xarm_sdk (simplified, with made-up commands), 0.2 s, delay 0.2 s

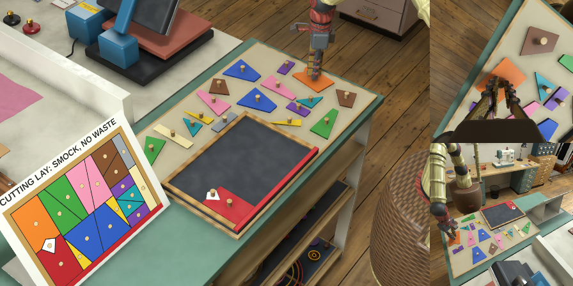R 632 -216 45, 0 0 -100, -65 76 0, 12. Base. Camera -300 1231 1354, 50 -52 -69, -73 -69 -1
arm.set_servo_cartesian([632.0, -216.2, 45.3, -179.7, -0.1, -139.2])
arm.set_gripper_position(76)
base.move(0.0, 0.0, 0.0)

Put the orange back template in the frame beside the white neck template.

arm.set_servo_cartesian([629.7, -201.4, 88.0, -179.9, -0.2, -138.2])
arm.set_gripper_position(0)
base.move(0.1, 0.2, 0.0)
